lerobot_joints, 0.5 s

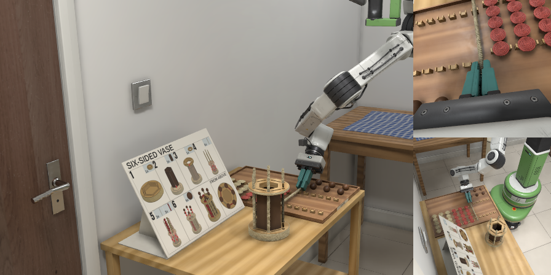R joints -62 67 129 95 -28 -95 35, 663 237 27, 5 74 -67, 100 -7 0, 8. Torso joints 548. Base. Camera -40 2018 774, 50 -82 -28, -86 -51 -3
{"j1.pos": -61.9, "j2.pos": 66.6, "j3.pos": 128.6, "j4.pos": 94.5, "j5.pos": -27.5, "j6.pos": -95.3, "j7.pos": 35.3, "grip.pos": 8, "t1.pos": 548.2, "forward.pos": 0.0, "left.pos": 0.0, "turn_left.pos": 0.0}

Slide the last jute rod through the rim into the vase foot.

{"j1.pos": -67.4, "j2.pos": 72.7, "j3.pos": 126.3, "j4.pos": 104.8, "j5.pos": -32.4, "j6.pos": -96.1, "j7.pos": 34.1, "grip.pos": 7, "t1.pos": 547.2, "forward.pos": 0.0, "left.pos": 0.0, "turn_left.pos": 0.0}
